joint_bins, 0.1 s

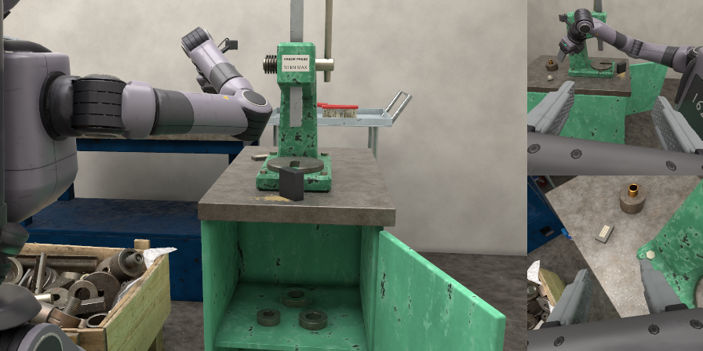R joints 76 49 -50 94 -137 100 50, 578 -389 970, 57 -32 -75, -43 -90 6, 59. L joints 58 32 -16 126 -74 71 -14, 332 64 1114, 4 -98 -20, -99 -1 -16, 94. Torso joints 244. Camera -837 -627 1121, 97 11 -23, 11 -99 0

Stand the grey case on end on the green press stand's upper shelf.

130 115 123 105 117 120 132 160 128 128 128 128 128 128 128 255 128
